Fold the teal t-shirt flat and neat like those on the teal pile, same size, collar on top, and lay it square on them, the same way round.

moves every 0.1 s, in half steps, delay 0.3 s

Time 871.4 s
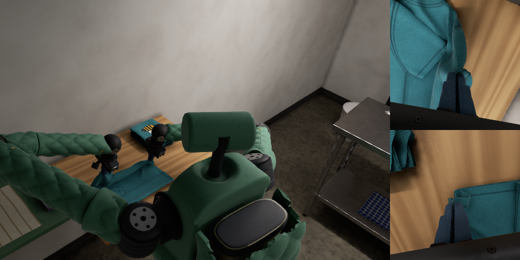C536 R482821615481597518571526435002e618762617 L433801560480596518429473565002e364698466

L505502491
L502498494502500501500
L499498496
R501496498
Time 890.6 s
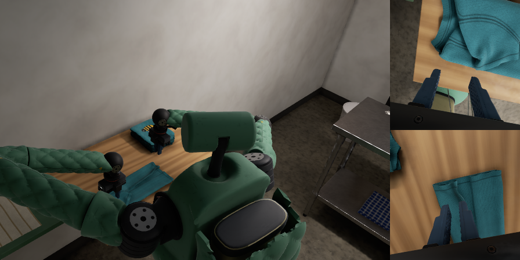C536 R491800606500600500574501433014e616752620 L449804524500600500567500574045e359698451

R452494475498478499500 L496504494
R444494472500474500500 L496504494501500503500
R441494469500472500504 L498502495
R440496466498470499500 L498502495
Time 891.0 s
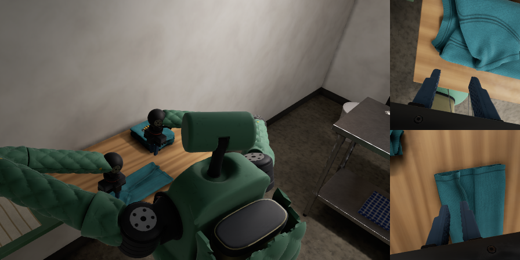C536 R486800604500600500579500439017e610753621 L449804523500600500567500574045e359699451

R440498466498470499500 L498504495502500501500
R440498464499468502500 L498504495
R439498462499468502504 L498504495
R441500462500470500500 L498502495
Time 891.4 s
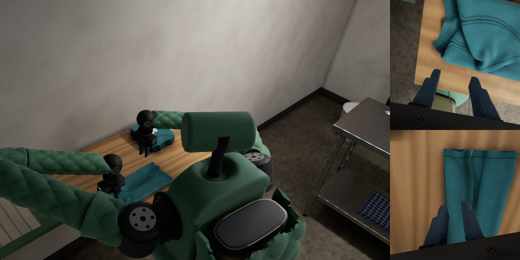C536 R473800597501600498591499458021e596755623 L448805523499600501567500574045e359699451

R444500461498470499500e425502497 L498504495501500503500
R445502457497468501500e427502496 L498504495
R449502459497468501503 L498504495
R449504457499470502500 L497502497502500501500
